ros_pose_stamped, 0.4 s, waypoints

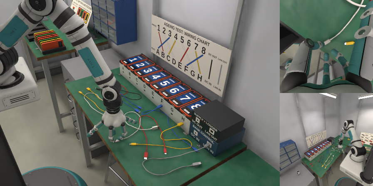R 412 -304 45, 0 0 -100, -14 -99 0, 28, tips 0 -22 147, 113 -37 129, 13 18 147, -13 18 146, -113 -36 129. Base. Camera 82 -1090 861, 42 71 -57, 86 -51 -1
pose: {position: {x: 0.4121, y: -0.3039, z: 0.0449}, orientation: {x: 0.998, y: -0.070, z: -0.002, w: 0.001}}
gripper: {position: 0.0280}
thumb: {thumb_x: 0.0000, thumb_y: -0.0223, thumb_z: 0.1465}
index: {index_x: 0.1130, index_y: -0.0369, index_z: 0.1289}
middle: {middle_x: 0.0131, middle_y: 0.0176, middle_z: 0.1465}
ring: {ring_x: -0.0128, ring_y: 0.0175, ring_z: 0.1464}
little: {little_x: -0.1128, little_y: -0.0364, little_z: 0.1289}
base: {forward: 0.0000, left: 0.0000, turn_left: 0.000}

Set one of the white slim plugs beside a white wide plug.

pose: {position: {x: 0.4230, y: -0.3006, z: 0.0197}, orientation: {x: 0.997, y: -0.077, z: -0.002, w: 0.001}}
gripper: {position: 0.0275}
thumb: {thumb_x: 0.0000, thumb_y: -0.0221, thumb_z: 0.1459}
index: {index_x: 0.1136, index_y: -0.0369, index_z: 0.1283}
middle: {middle_x: 0.0140, middle_y: 0.0183, middle_z: 0.1464}
ring: {ring_x: -0.0140, ring_y: 0.0185, ring_z: 0.1466}
little: {little_x: -0.1126, little_y: -0.0364, little_z: 0.1288}
base: {forward: 0.0003, left: -0.0006, turn_left: 0.000}
